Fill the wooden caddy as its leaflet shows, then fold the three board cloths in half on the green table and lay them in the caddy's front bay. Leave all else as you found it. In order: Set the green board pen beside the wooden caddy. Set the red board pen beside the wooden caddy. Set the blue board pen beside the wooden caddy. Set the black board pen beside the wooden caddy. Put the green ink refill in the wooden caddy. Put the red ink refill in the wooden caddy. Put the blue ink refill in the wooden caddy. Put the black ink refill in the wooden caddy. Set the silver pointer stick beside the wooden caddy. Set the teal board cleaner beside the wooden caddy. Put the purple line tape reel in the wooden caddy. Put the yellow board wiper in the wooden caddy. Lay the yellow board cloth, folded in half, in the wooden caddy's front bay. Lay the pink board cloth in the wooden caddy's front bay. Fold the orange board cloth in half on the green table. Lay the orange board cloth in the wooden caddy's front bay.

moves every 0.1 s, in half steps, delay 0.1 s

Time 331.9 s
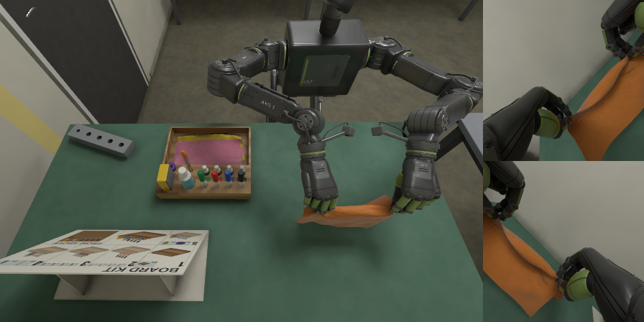C559 R546649306500594466519467408000t519541622i524555624m506543624r489543556l478542551e484619395 L596650305499594466526533591000t519459623i525446625m506456624r490457556l478458551e663633388

hold
hold
hold
hold
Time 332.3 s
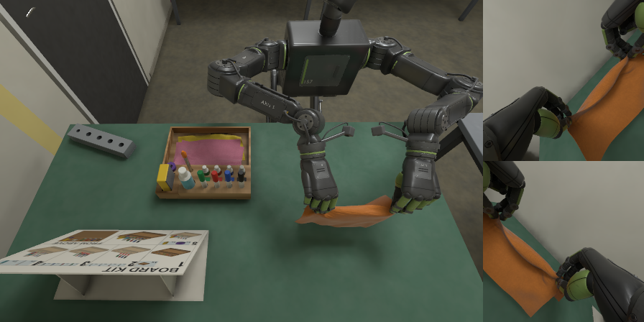C559 R546649306500594466519467408000t519541622i524555624m506543624r489543556l478542551e484619395 L596650305499594466526533591000t519459623i525446625m506456624r490457556l478458551e663633388

hold
hold
hold
hold
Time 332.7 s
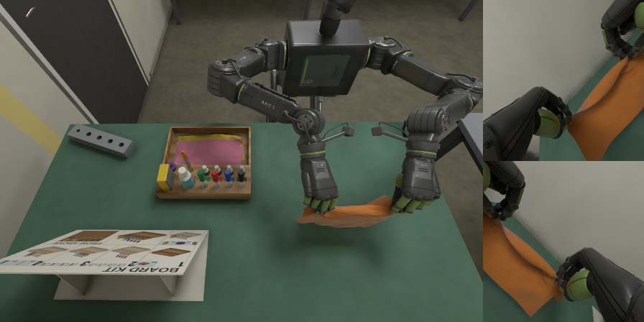C559 R546649306500594466519467408000t519541622i524555624m506543624r489543556l478542551e484619395 L596650305499594466526533591000t519459623i525446625m506456624r490457556l478458551e663633388

hold
hold
hold
hold
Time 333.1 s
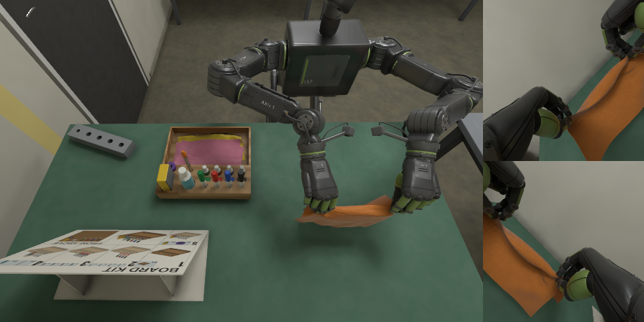C559 R546649306500594466519467408000t519541622i524555624m506543624r489543556l478542551e484619395 L596650305499594466526533591000t519459623i525446625m506456624r490457556l478458551e663633388

hold
R500502507 L500502507
R501510513504500501500 L501510513506500499500
R501520523510500500500 L501522523510500500500
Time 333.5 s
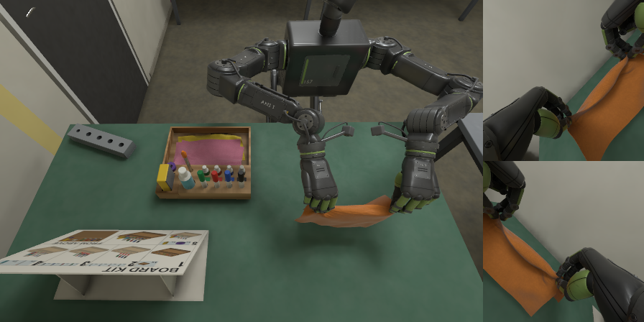C559 R546650306500594467519467407000t519541622i524555624m506543624r489543556l478542551e484619395 L596651306499594466526533591000t519459623i525446625m506456624r490457556l478458551e664633388

R500528530516500499500e495500504 L500532530514500501500
R499534532517500500500e496500502 L502538531517498500500
R502536528517500500500 L502538528516498499500
R501540523516500499500 L501542523516500499500
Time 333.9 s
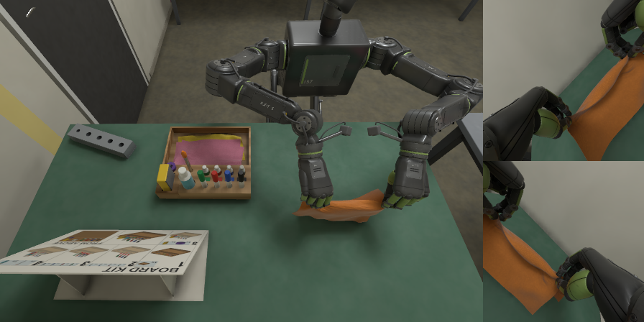C559 R546658313500598479519480404000t519541622i524555624m506543624r489543556l478542551e482620396 L596659313500598478525521594000t519459623i525446625m506457624r490457556l478458551e665635388

R500544517516500499500 L501546518517500500500
R501544513517500500500 L499548514517498500500
R502544511517500500500 L500548510517498500500
R501546508513500499500 L500548507516498499500
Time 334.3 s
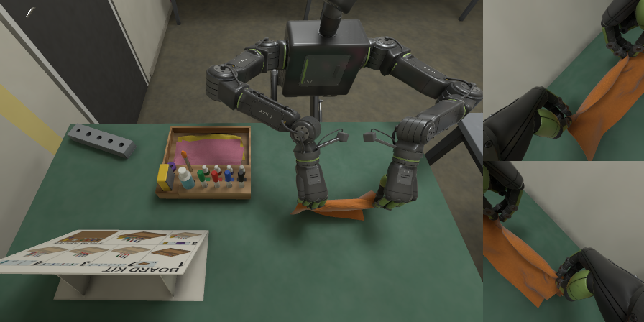C559 R546669317500600492519492402000t519541622i524555624m506543624r489543556l478542551e483624394 L596670316500600491524509597000t519459623i525446625m506457624r490457556l478458551e665639387

R500548507510500500500e503518492 L501548506514498498500
R499546504507500500500e505514494 L501548506513498499500
R500544503507500500500 L499546504512498501500
R500532503506500499500 L500536503507498500500
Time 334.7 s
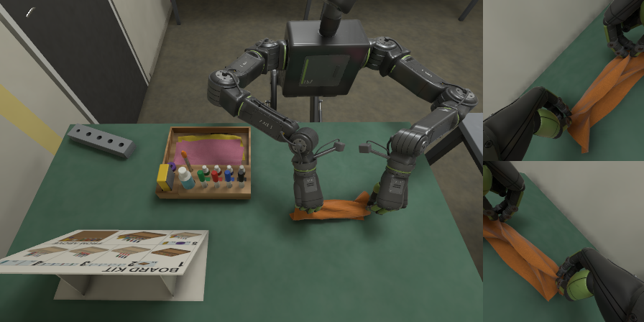C559 R546678317500600498519498402000t519541622i524555624m506543624r489543556l478542551e483626393 L596680317500600500523500597000t519459623i525446625m506457624r490457556l478458551e664642387

R500518503503500500500 L502520501504500501500
L500508503503500500500
R500500503
hold
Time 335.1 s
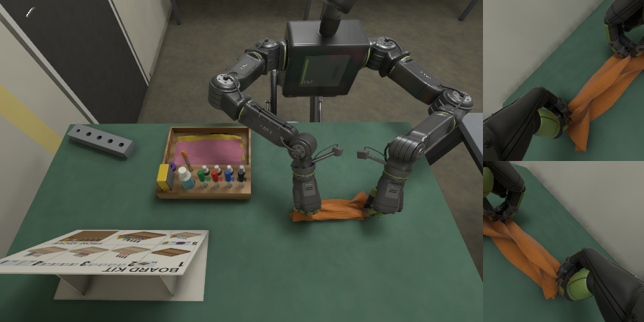C559 R547682318500600500519500402000t519541622i524555624m506543624r489543556l478542551e484629392 L596685318500600504522496597000t519459623i525446625m505457624r490457556l478458551e663644386

hold
R500492503 L500492503
R499482504502500501500 L501482506
R500468510503500500500 L501468508
R501456513506500499500 L501454513503500500500
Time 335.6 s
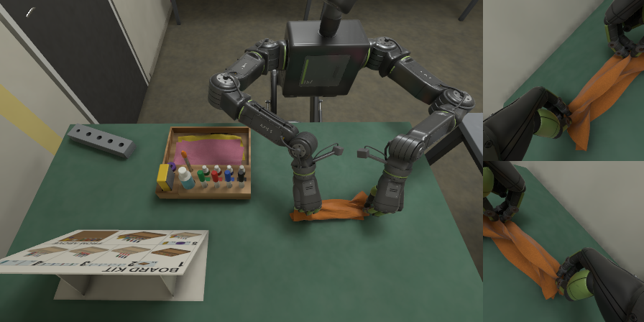C559 R546681318500600500519500402000t519541622i524555624m506543624r489543556l478542551e484628392 L596683318500600504522496597000t519459623i525446625m505457624r490457556l478458551e663643386

R501446516506500499500 L501442516
R501440518506500499500 L500438517503500500500
R501440523507500500500e503468510 L501438523503500500500
R500442527 L500438527504500501500
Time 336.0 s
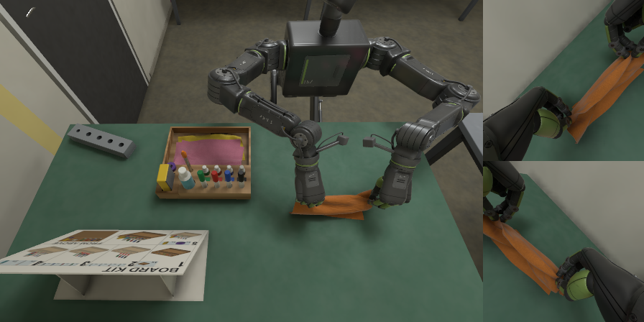C559 R547670321501600504519504402000t519541622i524555624m506543624r489543556l478542551e484624394 L596672321500600505522495597000t519459623i525446625m505457624r490457556l478458551e663638387

R501444533504500501500 L502440531504500501500
R500448537507500500500 L501444536506500499500
R501450540507500500500 L501448540507500500500
R501452540507500500500 L501450543507500500500
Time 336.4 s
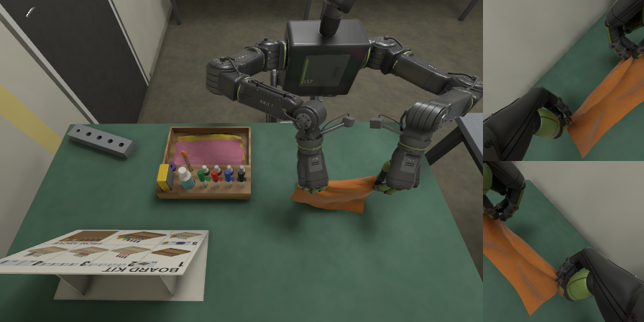C559 R546658328500600509519509402000t519542622i524555624m506543624r489543556l478542551e483617397 L597659327500600509522491597000t519459623i525446625m505457624r490457556l478458551e663631388

R500458537 L502456541506500499500
R500464534504500501500 L501462536
R501474526504500501500 L501472526503500500500
R501484516e500488507 L501484516
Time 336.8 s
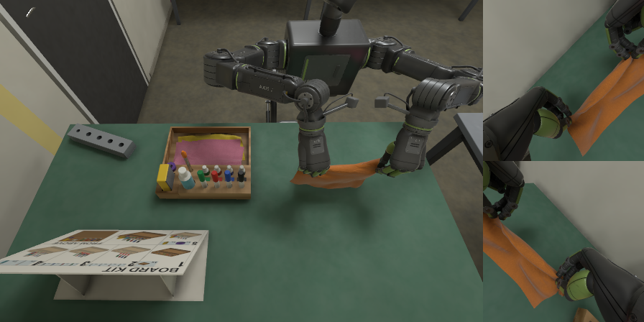C559 R546649336500599513519512403000t519542622i524555624m506543624r489543556l478542551e482613399 L597650336500599512522488597000t519459623i525446625m505457624r490457556l478458551e664626390

L501492506
R500496503
hold
hold
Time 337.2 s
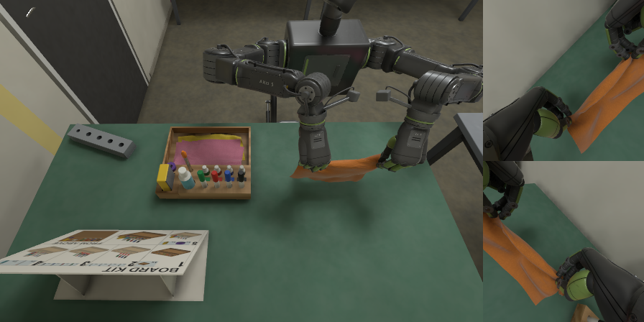C559 R546647338500599514519514403000t519542622i524555624m506543624r489543556l478542551e482612400 L597648337500599514522487597000t519459623i525446625m505457624r490457556l478458551e664625390

hold
hold
hold
hold
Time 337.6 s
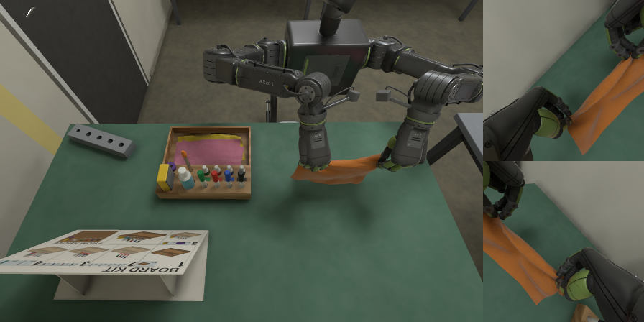C559 R546647338500599514519513403000t519542622i524555624m506543624r489543556l478542551e482612400 L597648337500599514522487597000t519459623i525446625m505457624r490457556l478458551e664625390

hold
hold
hold
hold
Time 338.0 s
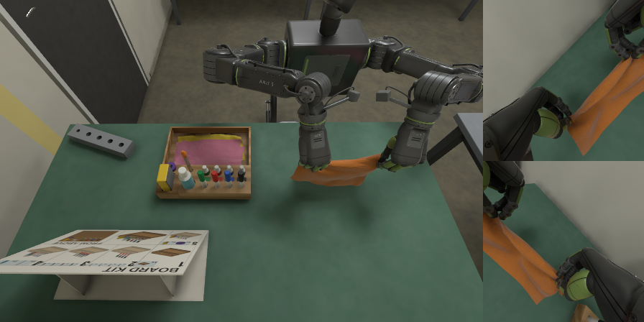C559 R546647338500599514519513403000t519542622i524555624m506543624r489543556l478542551e482612400 L597648337500599514522487597000t519459623i525446625m505457624r490457556l478458551e664625390

hold
hold
hold
hold
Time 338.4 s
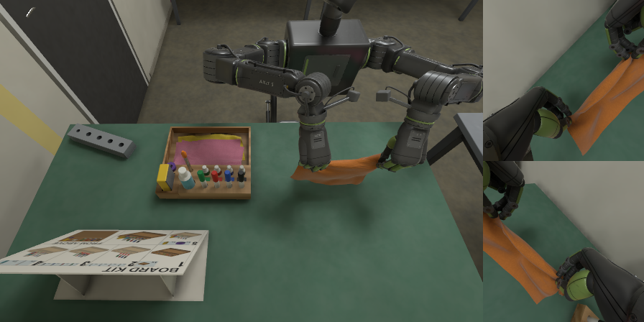C559 R546647338500599514519514403000t519542622i524555624m506543624r489543556l478542551e482612400 L597648337500599514522487597000t519459623i525446625m505457624r490457556l478458551e664625390

hold
hold
hold
hold
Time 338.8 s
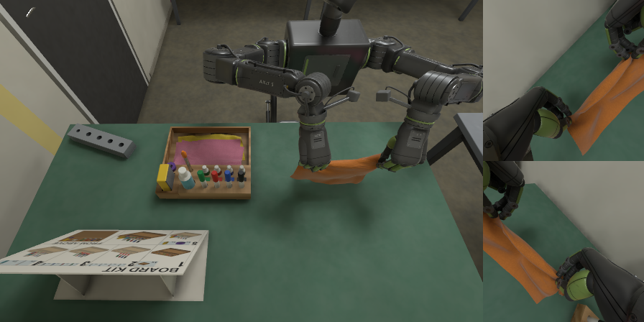C559 R546647338500599514519514403000t519542622i524555624m506543624r489543556l478542551e482612400 L597648337500599514522487597000t519459623i525446625m505457624r490457556l478458551e664625390

hold
hold
hold
hold
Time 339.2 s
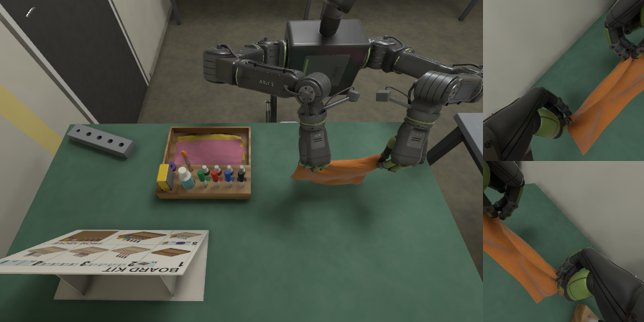C559 R546647338500599514519513403000t519542622i524555624m506543624r489543556l478542551e482612400 L597648337500599514522487597000t519459623i525446625m505457624r490457556l478458551e664625390

R500504500501500498500 L500504500502500501500
R500512497 L501512496
R500524490 L501524488503500500500
R501536486503500500500 L500534483
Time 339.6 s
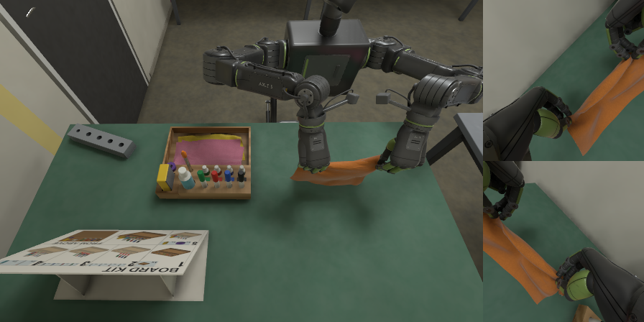C559 R546650337501599514519514403000t519542622i524555624m506543624r489543556l478542551e481613399 L597651336500599515522485596000t519459623i525446625m505457624r490457556l478458551e664627389

R500542483504500501500 L498538479503500500500
R499540482 L499538477503500500500
R499536477503500500500 L499534474503500500500
R500532473 L501528468503500500500
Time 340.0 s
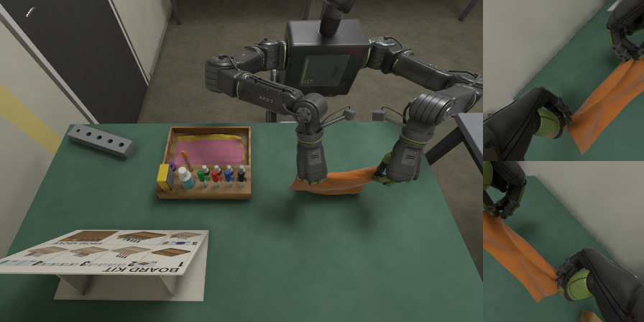C559 R546659333500599517519516403000t519542622i524555624m506543624r489543556l478542551e482617397 L597659331501599517522483596000t519459623i525446625m505457624r490457556l478458551e663630388

R500526466503500500500 L500522463502500501500
R498522462e526510482 L498520462502500501500
R498520462503500500500 L501520461503500500500
R500518463 L500520463503500500500
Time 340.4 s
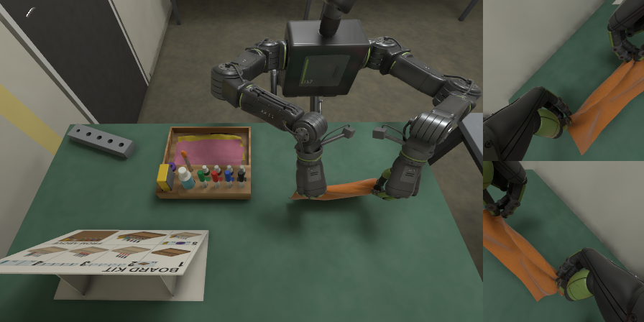C559 R546665325501598519519519404000t519542622i524555624m506543624r489543556l478542551e486620393 L596664323500598520522481596000t519459623i525446625m505457624r490457556l478458551e659633386

R500522463502500501500 L500522463
R500522463 L499526464
R499524464 L499528467
R498526466 L501528468
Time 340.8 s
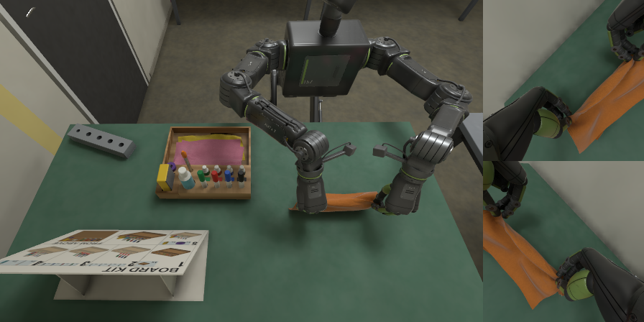C559 R546670316500598521519521404000t519542622i524555624m506543624r489543556l478542551e493624389 L596670314500598521522479595000t519459623i525446625m505457624r490457556l478458551e653635383

R499528467 L500530470
R501530468 L500532473
R501530471 L499534474
R499530474 L499534477
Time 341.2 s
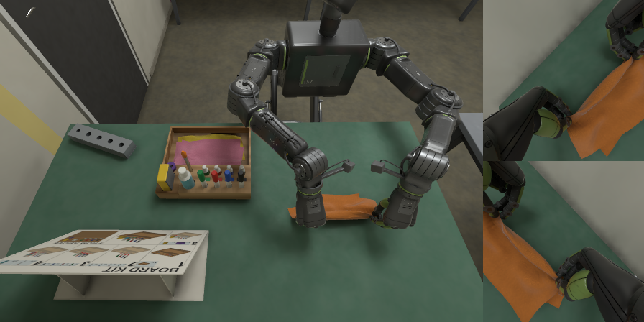C559 R546678308500598521519521404000t519542622i524555624m506543624r489543556l478542551e500630385 L596679307500598521522479595000t519459623i525446625m505457624r490457556l478458551e646639381

R499524482 L499524484
R501514491 L501514491
R500504497
hold
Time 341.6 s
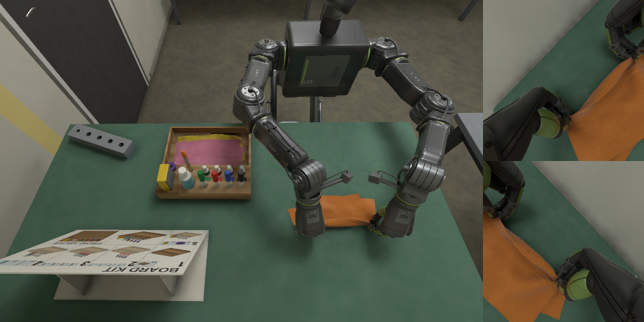C559 R546682305500598521519521404000t519542622i524555624m506543624r489543556l478542551e502633384 L596683304500598521522480595000t519459623i525446625m505457624r490457556l478458551e644641380

L500498503
hold
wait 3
R500494503497500500500i498490496m499491494
R502492504493500500500t498509496i499498499m500501498r500499502l500499501 L499498502
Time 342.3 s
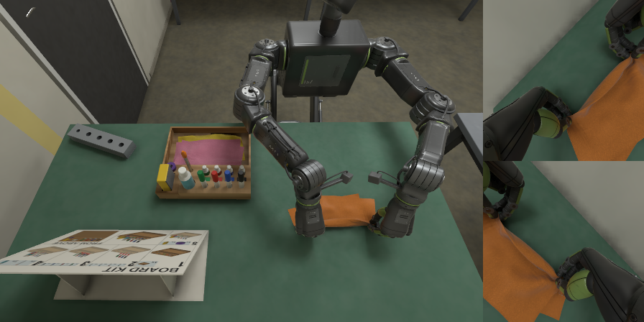C559 R546682304500598521519520404000t519542622i524555624m506543624r489543556l478542551e503633384 L596683304500598521522480595000t519459623i525446625m505457624r490457556l478458551e644641380

R502490504488500499500t496489501i500513501m501520502r501498507l501498505e479490509 L498498503497502500500
R502488504483500500500t496474503i500523501m501532503r500498506l501497506e477484508 L496500505494504501500
R505488504482500501500t495469503i500522501m500529502l501498506 L496502505494504501500
R506490502482500501500t498480502i500513501m500520500r500500502 L496502505494502501500
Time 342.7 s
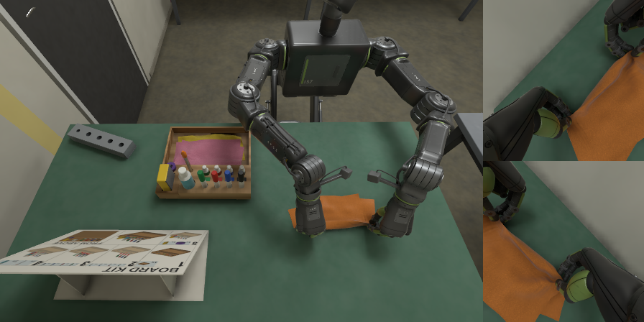C559 R546680304500599510519510402028t516526624i524572625m507567626r490541562l479539556e497630386 L596683304500598518524482595000t519459623i525446625m505457624r490457556l478458551e646642381

R506492502480500500500t499493500i500504500m500508499r500500502 L498500503494502501500
R506494502480500500500t500499500r500500502l500500502 L498502503494502501500
R506494502481500499500r500500502 L495502504494502501500
R506494502483500500500r500500502 L496502505494502501500
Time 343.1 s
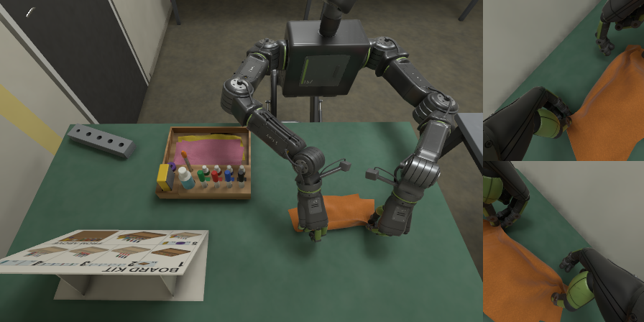C559 R548679304500600497519497402050t515514624i524579625m506579625r490541564l479539559e493629388 L595683304500599514525486596000t519459623i525446625m505457623r490457556l478458551e648642381

R506496502482500501500 L498502503494504501500
R506498502480500500500 L498504503494504501500
R509498501480500500500 L499504504494502501500
R507496500483500500500 L499504504494502498500
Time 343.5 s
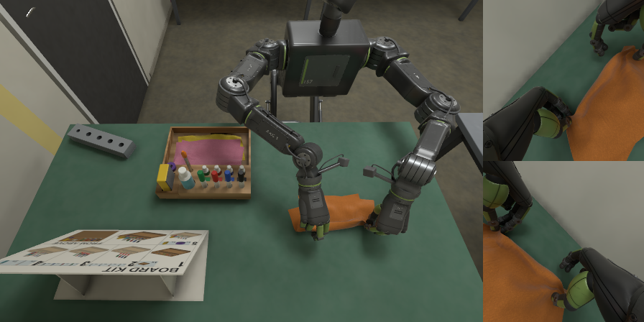C559 R549678303500599483519483403050t515514624i524579625m506579625r490541566l478539560e490629389 L594684305500599510528490596000t519459623i525446625m505458623r490457556l478458551e650643382

R506496502487500501500 L500502503496502499500
R503498502492500501500 L500500503
hold
hold
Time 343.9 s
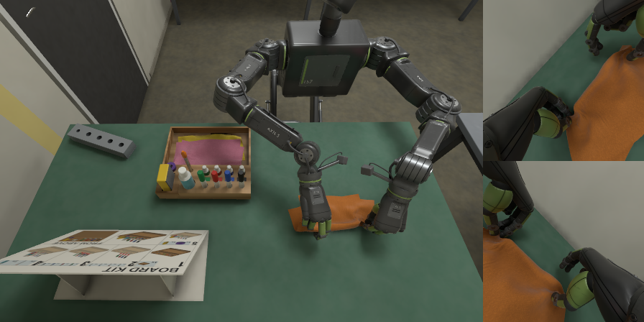C559 R550678303500596473519473406050t515514624i524579625m506579625r490541566l478539560e488629390 L593685305500600507529493595000t519459623i525446625m505458623r490457556l478458551e651644382

hold
R500508500
R502516501
R500520503
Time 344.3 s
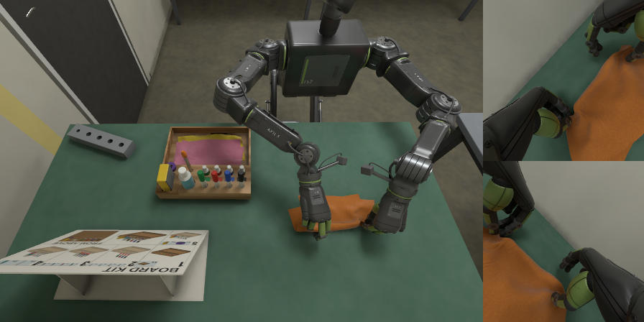C559 R550679303499596473519473406050t515514624i524579625m506579625r490541566l478539560e488630390 L593685305500600507529493595000t519459623i525446625m505458623r490457556l478458551e651644382

R500516503e501504498
R499512502
R500506500
R498504493
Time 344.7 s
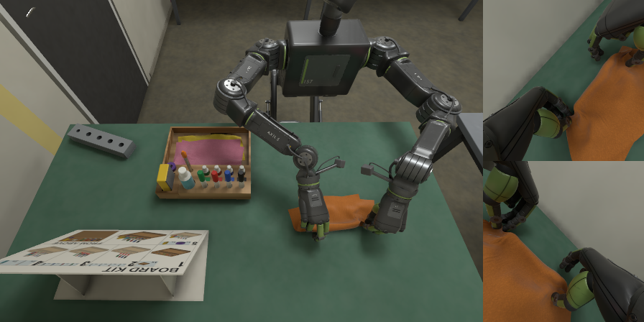C559 R550683303500596473519473406050t515514624i524579625m506579625r490541566l478539560e488631389 L593685305500600507529493595000t519459623i525446625m505458623r490457556l478458551e651644382

R494502488
R492502484
R490502483
R490502483
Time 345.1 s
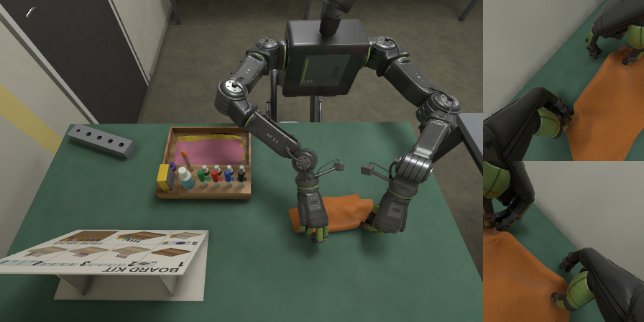C559 R549683299500596473519474406051t516514624i524579625m506579625r490541566l478539560e489632389 L593685305500600507529493595000t519459623i525446625m505458623r490457556l478458551e651644382

R490502483t499501500
hold
Rt499502500
R498502499
